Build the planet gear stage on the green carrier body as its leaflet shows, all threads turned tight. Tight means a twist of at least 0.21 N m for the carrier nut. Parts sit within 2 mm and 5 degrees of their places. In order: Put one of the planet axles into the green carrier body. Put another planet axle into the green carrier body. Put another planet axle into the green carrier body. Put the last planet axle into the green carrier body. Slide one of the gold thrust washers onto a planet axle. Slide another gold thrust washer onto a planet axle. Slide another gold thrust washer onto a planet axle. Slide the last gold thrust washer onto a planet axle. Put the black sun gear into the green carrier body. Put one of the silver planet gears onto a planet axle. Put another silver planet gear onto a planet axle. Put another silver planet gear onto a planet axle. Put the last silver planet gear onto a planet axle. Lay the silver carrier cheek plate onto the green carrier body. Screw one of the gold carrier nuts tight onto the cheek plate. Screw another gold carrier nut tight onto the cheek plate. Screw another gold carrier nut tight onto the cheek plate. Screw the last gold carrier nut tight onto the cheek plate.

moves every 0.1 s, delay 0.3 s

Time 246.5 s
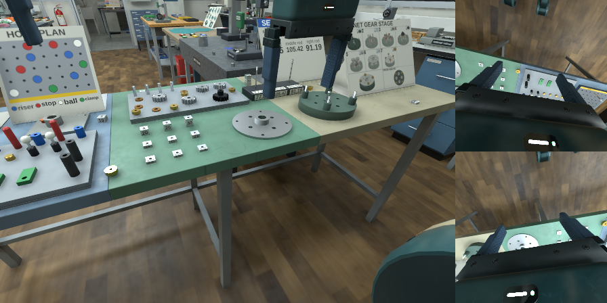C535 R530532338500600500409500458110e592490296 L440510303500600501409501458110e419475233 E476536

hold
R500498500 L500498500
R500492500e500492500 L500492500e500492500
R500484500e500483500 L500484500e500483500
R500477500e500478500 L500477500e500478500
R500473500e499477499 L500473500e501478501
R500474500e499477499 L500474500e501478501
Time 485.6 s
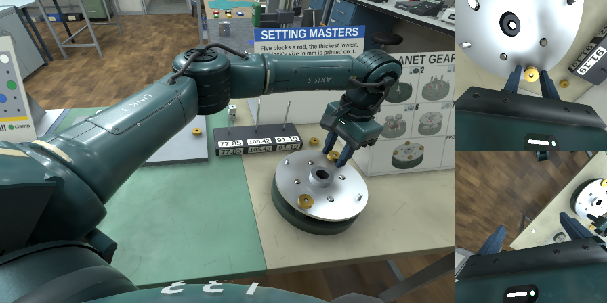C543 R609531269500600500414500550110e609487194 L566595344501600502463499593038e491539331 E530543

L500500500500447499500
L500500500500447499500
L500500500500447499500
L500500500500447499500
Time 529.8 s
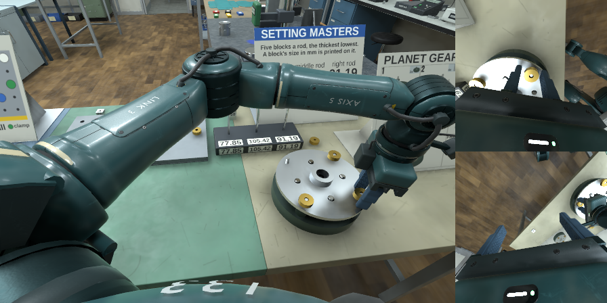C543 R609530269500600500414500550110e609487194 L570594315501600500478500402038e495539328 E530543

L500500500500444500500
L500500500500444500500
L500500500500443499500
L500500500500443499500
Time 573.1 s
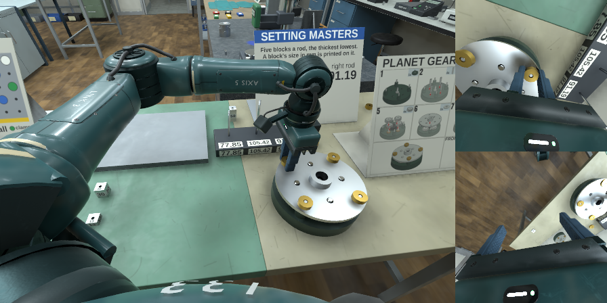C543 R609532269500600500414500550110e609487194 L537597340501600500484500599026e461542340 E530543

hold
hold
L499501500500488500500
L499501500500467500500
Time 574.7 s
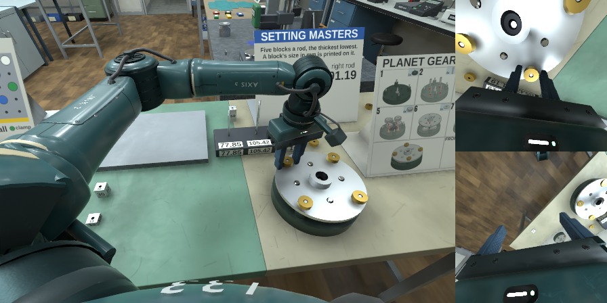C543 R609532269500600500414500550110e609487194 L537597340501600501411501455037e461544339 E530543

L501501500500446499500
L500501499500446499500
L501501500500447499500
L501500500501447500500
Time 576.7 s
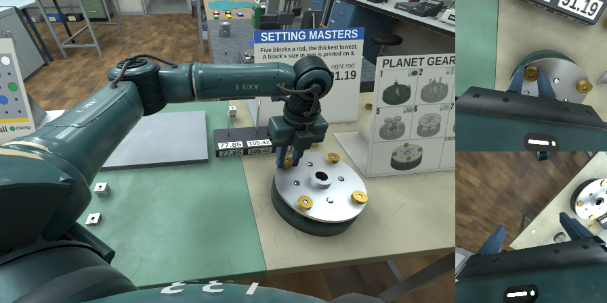C543 R609532269500600500414500550110e609487194 L537597340501600500599499516026e462546339 E530543

L500501500500513500500
L500501500500535500500
L500501500500551500500
L500501500500556500500
L501501500500557501500
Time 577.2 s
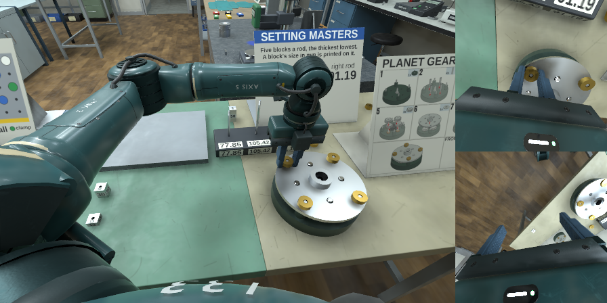C543 R609532269500600500414500550110e609487194 L537597340501600500600499503026e462546339 E530543

L501501500500557501500
L500501500500557501500
L500501500500557501500
L500501500500557501500
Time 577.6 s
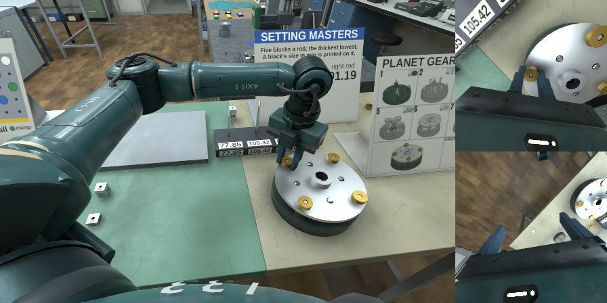C543 R609532269500600500414500550110e609487194 L537597340501600500570499429026e462546339 E530543

L500501500500557501500
L500501500500557501500
L500501500501557501500
L500501500501557501500
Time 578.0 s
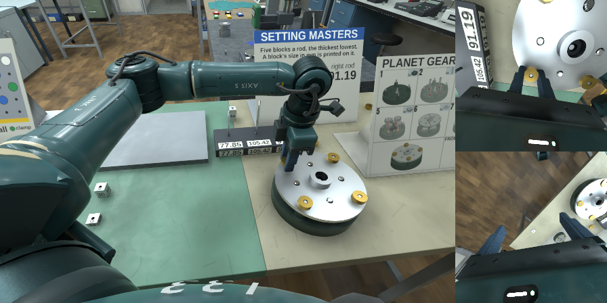C543 R609532269500600500414500550110e609487194 L537597340501600500495500400026e461545339 E530543

L500501500500557501500
L500501500500557501500
L500501500500557501500
L500500500500500500500
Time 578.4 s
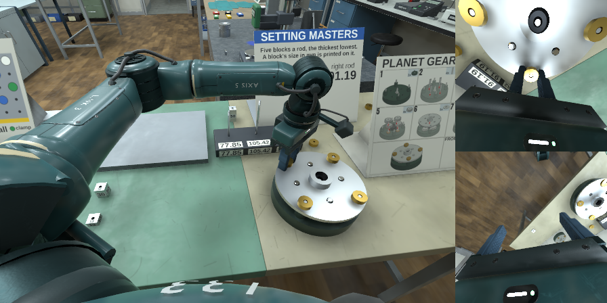C543 R609532269500600500414500550110e609487194 L537597340501600501423501437026e461545339 E530543

hold
hold
hold
hold
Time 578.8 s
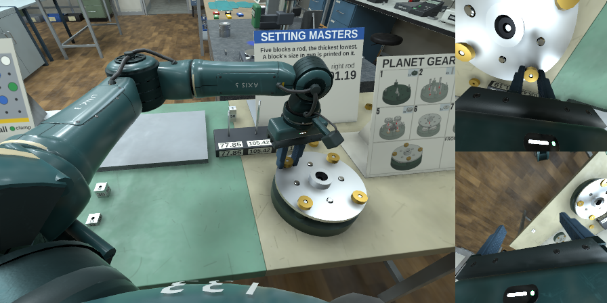C543 R609532269500600500414500550110e609487194 L537597340501600501406501466026e461544339 E530543

L500500500500500500500
L500500500500508500500
L500500500500516500500
L500500500500514500500
L500500500500507500500
hold
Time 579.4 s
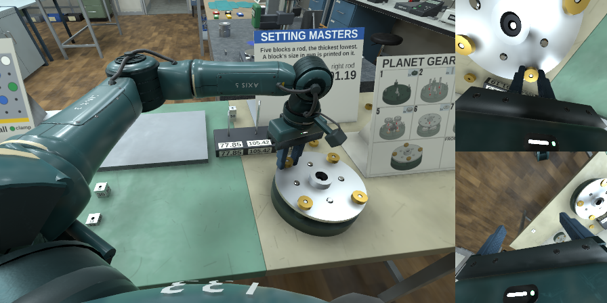C543 R609532269500600500414500550110e609487194 L537597340501600500406501467026e461544339 E530543

hold
L500500500500503500512
hold
hold
hold
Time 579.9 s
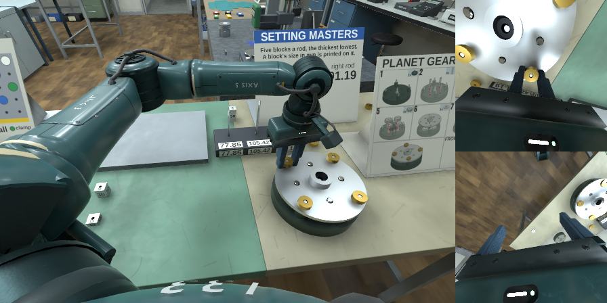C543 R609532269500600500414500550110e609487194 L537597340501600500403501477026e461544339 E530543

hold
hold
L500496500
L500488500
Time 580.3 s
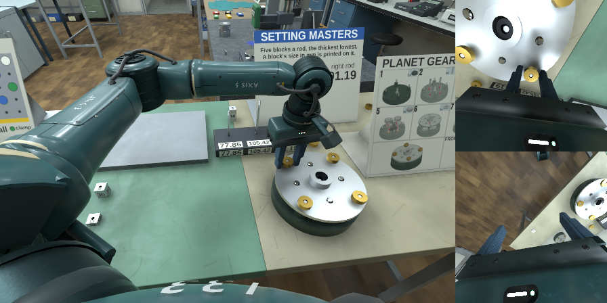C543 R609532269500600500414500550110e609487194 L537597340501600500402501479038e461544339 E530543

L498475499
L495462496
L487455490
L477456482
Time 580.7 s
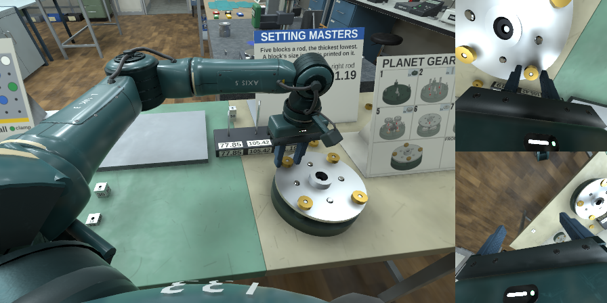C543 R609532269500600500414500550110e609487194 L537595340501600500402501480038e461543339 E530543

L468461475
L462467471e467479498
L464475472e467477496
L472482477e477481495
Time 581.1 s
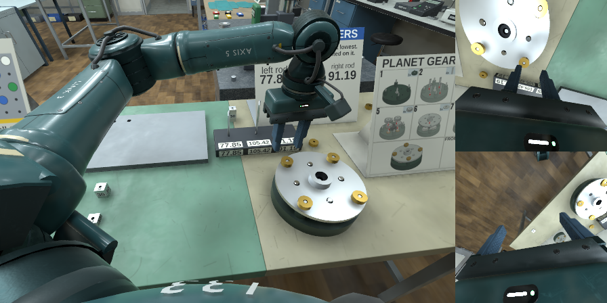C543 R609532269500600500414500550110e609487194 L532577336501600501402501480038e457536340 E530543

L482489485e486493497
L492495493e494498499
hold
hold
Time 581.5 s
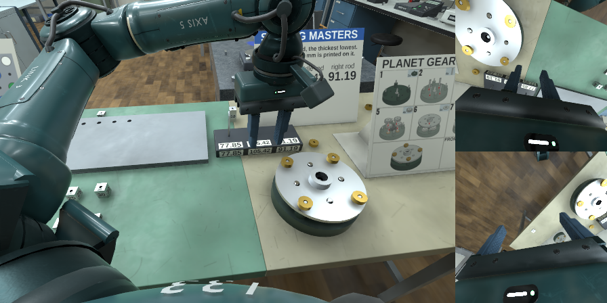C543 R609532269500600500414500550110e609487194 L518566325502600501402502480038e445527338 E530543

hold
hold
hold
hold
